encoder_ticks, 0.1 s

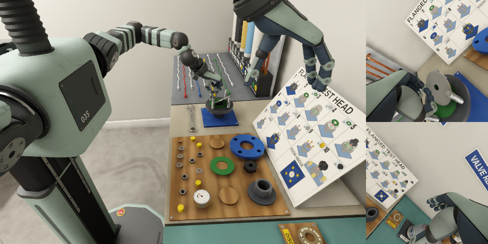R joints 153 14 52 88 59 -26 -17, 539 -95 427, 0 0 -100, 100 0 0, 81, tips 13 -10 103, 18 89 104, 3 90 105, -11 90 102. L joints 152 90 21 118 49 27 -57, 455 415 128, 8 -3 -100, -97 -25 -7, 0, tips 15 -31 92, 15 -45 94, 6 -36 62, -8 -34 56. Torso joints 737. Base. Camera 425 -406 573, -12 80 -59, 99 11 -6
3783,2206,2640,3054,2721,1758,1857,81,13,-10,103,18,89,104,3,90,105,-11,90,102,3779,3073,2292,3392,2607,2355,1404,0,15,-31,92,15,-45,94,6,-36,62,-8,-34,56,737,0,0,2048

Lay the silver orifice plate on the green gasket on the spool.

3783,2205,2640,3054,2721,1758,1857,81,13,-10,103,18,89,104,3,90,105,-11,90,102,3779,3073,2292,3392,2606,2355,1404,36,13,0,105,11,-81,105,6,-37,62,-8,-34,56,737,0,0,2048
